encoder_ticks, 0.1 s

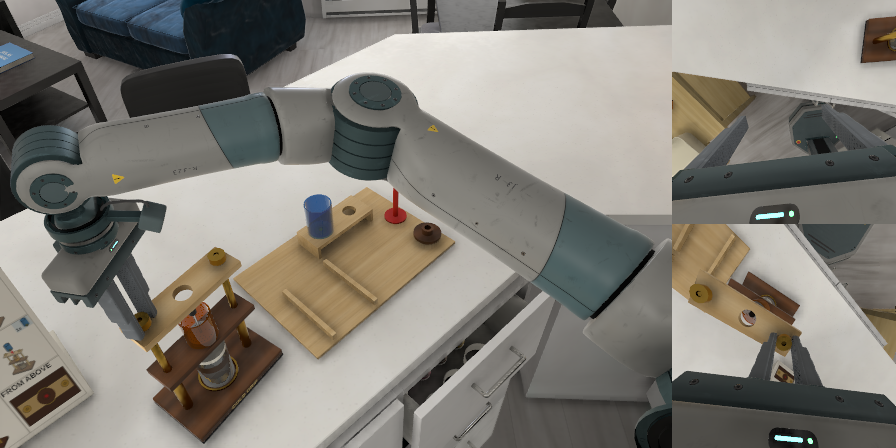R joints 102 14 -91 69 -79 96 -144, 706 -49 268, 0 0 -100, -34 94 0, 26. L joints 109 46 -96 103 105 -94 57, 590 261 276, 0 0 -100, 0 -100 0, 128. Torso joints 799. Base. Camera 230 130 829, 43 -58 -70, -84 -54 -7
3213,2202,1009,2831,1144,3136,408,26,3291,2569,955,3221,3239,973,2699,128,799,0,0,2048

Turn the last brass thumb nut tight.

3221,2202,993,2830,1156,3127,747,16,3291,2569,955,3221,3239,973,2699,128,799,0,0,2048
